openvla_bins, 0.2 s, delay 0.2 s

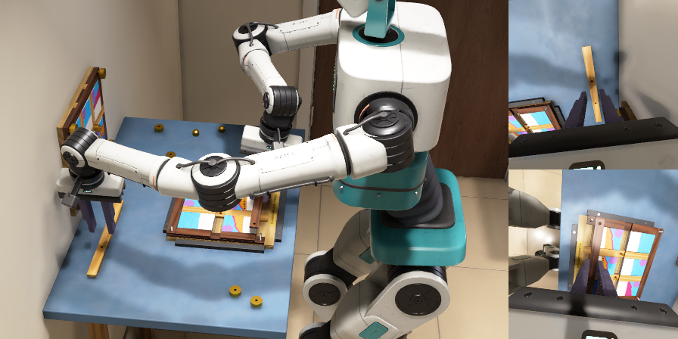R 12 56 1818, -17 77 61, -98 -20 -2, 19. L -332 123 1731, 1 64 77, -99 -8 7, 31. Base. Camera 1207, 1 -80 -60

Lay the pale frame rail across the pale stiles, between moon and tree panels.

128 128 128 128 128 128 17 128 128 128 128 128 128 62 128 128 128
